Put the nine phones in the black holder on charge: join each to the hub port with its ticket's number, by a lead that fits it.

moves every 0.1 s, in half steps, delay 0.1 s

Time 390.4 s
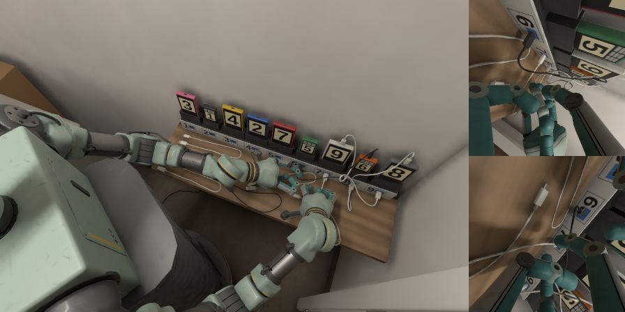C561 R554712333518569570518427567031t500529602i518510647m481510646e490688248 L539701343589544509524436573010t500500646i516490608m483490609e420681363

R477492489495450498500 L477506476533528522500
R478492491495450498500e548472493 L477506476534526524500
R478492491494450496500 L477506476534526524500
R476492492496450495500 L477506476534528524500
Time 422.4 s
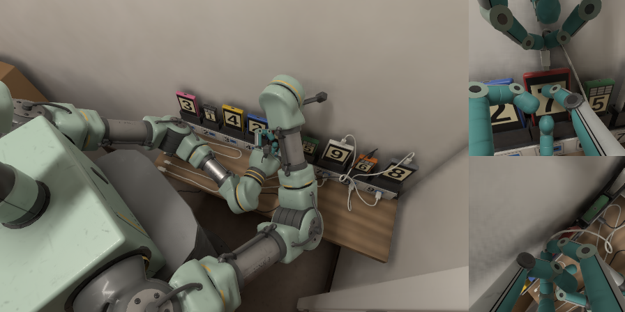C561 R530664376519586547473551418014t500528599i507504643m492504642e527654292 L526682371550499587578458454010t500501646i516490608m483490609e444670365

Lt500505503
hold
Lt500504503
Lt500504503
hold
R497498499 Lt500504503
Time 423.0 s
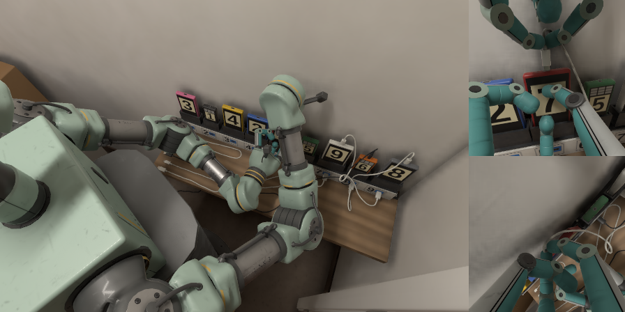C561 R530664376519586547473551418014t500528599i507504643m492504642e527654292 L527682371550499586578458454010t500500646i516490608m483490609e444670365

hold
R496498497
hold
R497498499
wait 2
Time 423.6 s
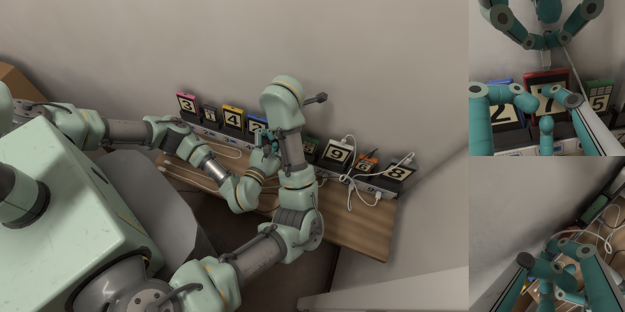C561 R530664376519586547473551418014t500528599i507504643m492504642e527654292 L527682371550499586578458454010t500500646i516490608m483490609e444670365

hold
R498500501 Lt500504503
R498502501
R497504499
R497506499
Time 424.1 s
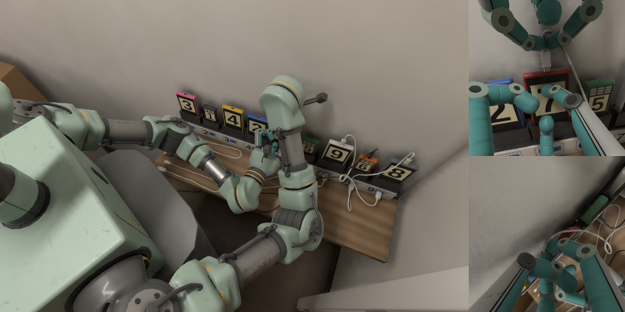C561 R530665376519586547473551418014t500528599i507504643m492504642e527654292 L527682371550499586578458454010t500499647i516490608m483490609e444670365

R497508499
R497512499
R497516499e488514499 Lt500505502
R496518497t500500503i491502497m510503496
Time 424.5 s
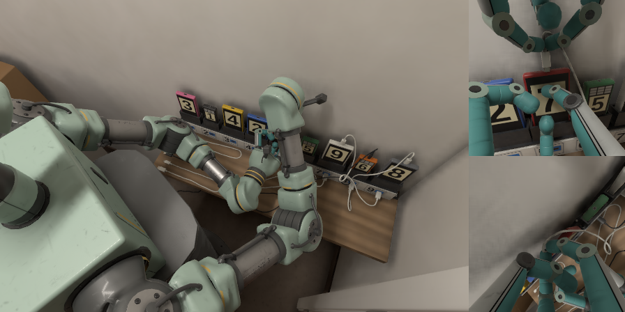C561 R530665376519586547473551418013t500528599i507502642m492502641e526655291 L526682371550499586578458454010t500500647i516490608m483490609e444670365

R496518497t500500502i491505498m510505497
R496518497t500500499i492506499m509507498
Ri492507499
Rm509507499
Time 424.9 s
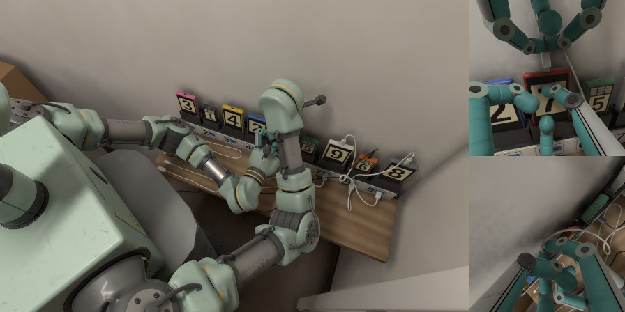C561 R530666376520586548473551419013t500528599i507501641m492501641e525656291 L526682371550499586578458454010t500500647i516490608m483490609e444670365

Rm508508499
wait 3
R497512499
R497508499
R497504499
R498498501
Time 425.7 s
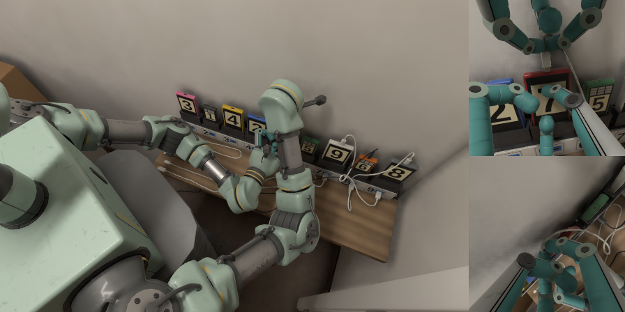C561 R530666376520586547473551418013t500528599i507502641m491501641e526656291 L526682371550499586578458454010t500500646i516490608m483490609e444670365

R498494501
R498492501
R498490501i492504498
R498492501i491502497m510503497
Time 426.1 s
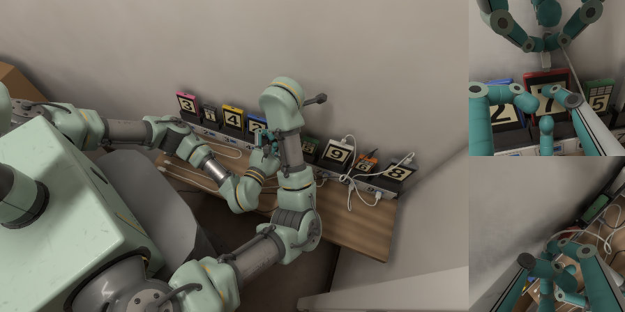C561 R530664376519586547473551418016t500528599i506506643m491506642e526654292 L527682371550499586578458454010t500500646i516490608m483490609e444670365

R498492501t500500501i491502497m510502496
Ri490501496m511501495 Lt500504503
Rt500500502m511501495
hold
